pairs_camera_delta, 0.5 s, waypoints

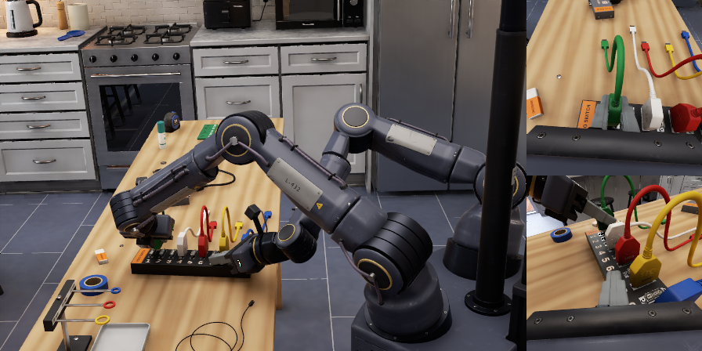R -108 191 1574, -79 22 56, 48 -34 81, 0. L -245 145 1628, 13 32 94, 99 2 -15, 14. Base. Camera 803, -4 -93 -37

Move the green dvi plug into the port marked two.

R: position x=+3 y=+14 z=+6 rotation rx=-0.9 ry=+0.7 rz=-2.1 | L: position x=+7 y=+14 z=+5 rotation rx=+0.0 ry=+0.1 rz=+0.0 grip=-14 | base forward=+0 left=+0 turn_left=+0.0
